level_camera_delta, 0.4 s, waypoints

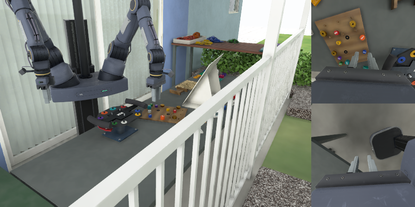R -523 438 1083, 0 100 0, -20 0 98, 27. L 3 472 1187, 0 100 0, -57 0 -82, 27. Base. Camera 597, 0 39 92, 100 0 0

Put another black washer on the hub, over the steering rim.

R500500500500500500500 L569564546500473500500 B500500500
